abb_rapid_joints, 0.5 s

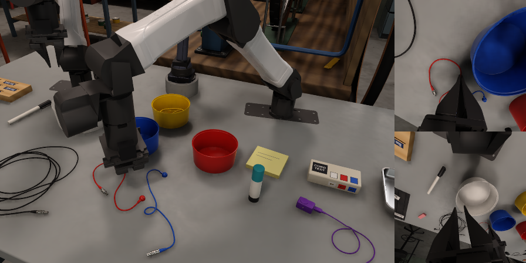R joints 18 -24 116 81 91 -14, 204 -268 148, 12 2 -99, -54 84 -5, 17. L joints 42 47 63 70 91 78, 374 -32 12, 2 1 -100, -60 80 0, 1. Camera 828 221 456, -80 -16 -58, -21 98 2
T_ROB_R: MoveAbsJ [18.4,-24.0,116.5,80.6,91.3,-14.5], vmax, fine, tool0;
T_ROB_R: g_MoveTo 16.8;
T_ROB_L: MoveAbsJ [41.6,46.9,63.3,69.5,91.0,78.2], vmax, fine, tool0;
T_ROB_L: g_MoveTo 1.4;

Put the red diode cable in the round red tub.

T_ROB_L: MoveAbsJ [41.6,46.8,59.7,73.1,91.2,78.6], vmax, fine, tool0;
T_ROB_L: g_MoveTo 0.0;
